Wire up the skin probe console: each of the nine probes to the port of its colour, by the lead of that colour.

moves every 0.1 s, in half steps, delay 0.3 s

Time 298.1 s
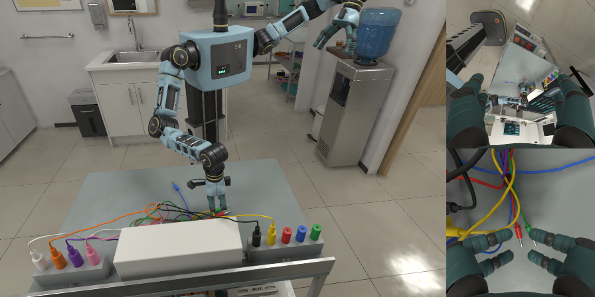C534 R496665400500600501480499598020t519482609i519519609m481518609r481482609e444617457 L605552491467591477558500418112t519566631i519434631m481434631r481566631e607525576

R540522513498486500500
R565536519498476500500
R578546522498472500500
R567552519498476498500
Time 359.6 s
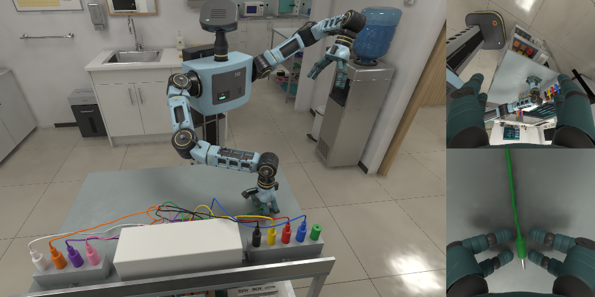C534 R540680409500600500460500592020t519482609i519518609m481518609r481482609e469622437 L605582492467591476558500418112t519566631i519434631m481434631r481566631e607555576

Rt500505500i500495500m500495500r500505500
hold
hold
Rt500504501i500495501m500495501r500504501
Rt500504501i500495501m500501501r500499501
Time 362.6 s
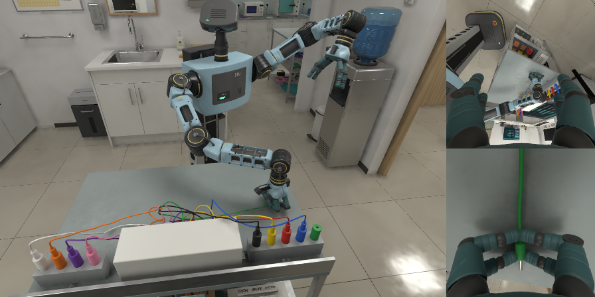C534 R551681414500600500460499592000t519495607i519505607m481511608r481489608e480622440 L605582492467591476558500418112t519566631i519434631m481434631r481566631e607555576

Rt500493501m500507500r500494501
Rt500498501i500504501m500503501r500497501
Rm500501500
Ri500499500m500499500
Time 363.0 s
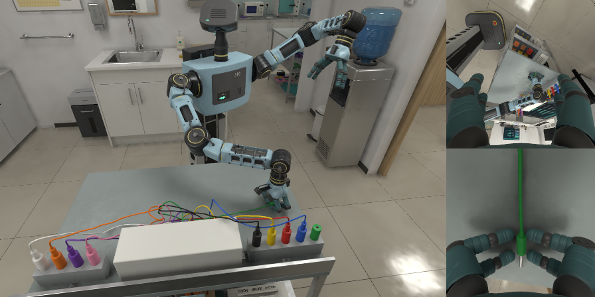C534 R551680414500600501460499592020t519482609i519518609m481518609r481482609e480622440 L605582492467591476558500418112t519566631i519434631m481434631r481566631e607555576

hold
R498488500
R498464500
R498428502e496468484
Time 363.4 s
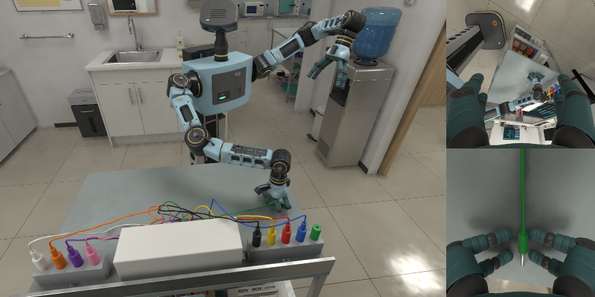C534 R551680414500600500460499592020t519482609i519518609m481519609r481481609e480622440 L605582492467591476558500418112t519566631i519434631m481434631r481566631e607555576

R500394502r500501500
R505378503
R511380507500500500500
R511418507
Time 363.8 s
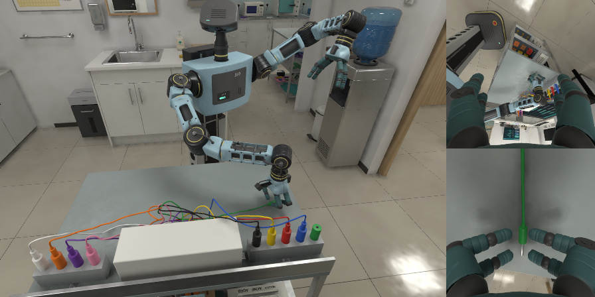C534 R551673414500600500460500592020t519482609i519518609m481518609r481481609e479620439 L605582491467591477558500418112t519566631i519434631m481434631r481566631e607555576

R507476505
R501516504
R498524502
hold
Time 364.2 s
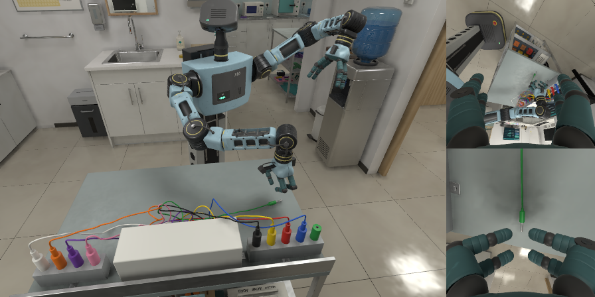C534 R553656414500600500460500592020t519482609i519518609m481518609r481482609e480612437 L605582492467591476558500418112t519566631i519434631m481434631r481566631e607555576

hold
hold
hold
R477512493497502506500
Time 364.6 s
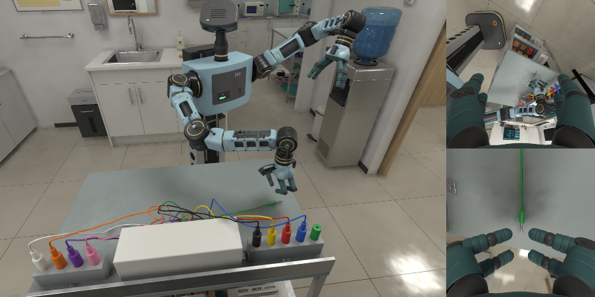C534 R554659415500600500460500592020t519482609i519518609m481518609r481482609e481613437 L605582491467591477558500418112t519566631i519434631m481434631r481566631e607555576

R458530488494504513500
R449558485490506517500
R454580488492506517500
R469588492
R483584496
